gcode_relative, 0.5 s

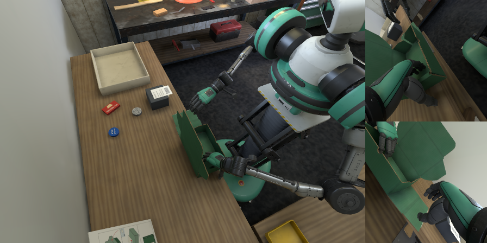R 350 -220 92, 44 -5 -89, 84 38 39, 50, tips 15 14 125, 21 79 125, 4 79 125, -12 80 121, -28 82 109. L 402 86 21, 15 11 -98, -3 99 11, 96, tips 15 5 124, 21 -106 124, 4 -106 124, -13 -100 121, -28 -100 105. Base. Camera 686 294 867, -24 -51 -83, -92 40 3

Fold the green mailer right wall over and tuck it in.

T1 G91 G1 X-10.3 Y-25.6 Z-24.9 A10.1 B-9.0 C-15.6 S50.0
T2 G91 G1 X-0.3 Y2.4 Z0.5 A0.0 B0.0 C0.0 S73.8
T2 M100 (index) -0.4 4.6 0.2
T2 M100 (middle) -0.1 2.5 0.4
